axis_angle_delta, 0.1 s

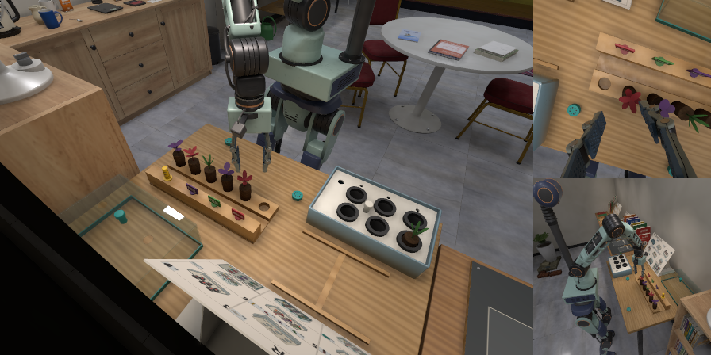R 441 149 152, 1 1 -100, 67 -74 -1, 60. Camera 812 505 644, -53 -43 -73, -65 76 3

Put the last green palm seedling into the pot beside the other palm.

position: 1.6 -5.1 -0.3; rotation: -0.13 0.04 0.99 4.1
